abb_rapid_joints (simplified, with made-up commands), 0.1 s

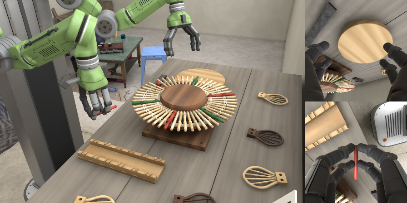R joints -14 -35 66 84 117 151 -32, 388 -120 88, 2 0 -100, -96 28 -2, 2, tips 19 -9 147, 18 9 146, -18 9 146, -18 -9 146. L joints 36 -24 56 91 136 152 -32, 417 347 129, 28 -18 -94, 53 85 0, 99, tips 18 58 147, 18 -57 147, -18 -58 147, -18 57 146. Torso joints 720. Base. Camera 929 -579 537, -50 69 -52, 82 57 -4
T_ROB_R: MoveAbsJ [-14.4,-35.4,66.1,84.3,117.0,150.8,-32.1], v10, fine, tool0;
T_ROB_R: g_MoveTo 2.0;
T_ROB_R: Set_thumb [18.8,-8.6,146.6];
T_ROB_R: Set_index [18.4,9.4,146.4];
T_ROB_R: Set_middle [-18.4,8.6,146.5];
T_ROB_R: Set_ring [-18.4,-9.4,145.9];
T_ROB_L: MoveAbsJ [36.0,-23.5,56.1,90.6,135.6,152.5,-32.0], v10, fine, tool0;
T_ROB_L: g_MoveTo 99.2;
T_ROB_L: Set_thumb [18.4,57.7,146.6];
T_ROB_L: Set_index [18.4,-57.5,146.7];
T_ROB_L: Set_middle [-18.4,-57.7,146.6];
T_ROB_L: Set_ring [-18.4,57.5,146.4];
Set_torso [720.4];
Set_base [0.0,0.0,0.0];

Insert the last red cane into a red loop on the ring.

T_ROB_R: MoveAbsJ [-20.7,-37.3,66.7,86.1,117.2,150.7,-12.8], v300, fine, tool0;
T_ROB_R: g_MoveTo 0.0;
T_ROB_R: Set_thumb [18.8,2.4,141.7];
T_ROB_R: Set_index [18.4,-5.4,139.7];
T_ROB_R: Set_middle [-18.4,-7.4,139.0];
T_ROB_R: Set_ring [-18.4,4.2,139.5];
T_ROB_L: MoveAbsJ [35.9,-22.8,54.7,91.3,135.7,152.4,-31.9], v60, fine, tool0;
T_ROB_L: g_MoveTo 99.5;
T_ROB_L: Set_thumb [18.4,57.9,146.6];
T_ROB_L: Set_index [18.4,-57.8,146.6];
T_ROB_L: Set_middle [-18.4,-58.0,146.5];
T_ROB_L: Set_ring [-18.4,57.8,146.4];
Set_torso [722.2];
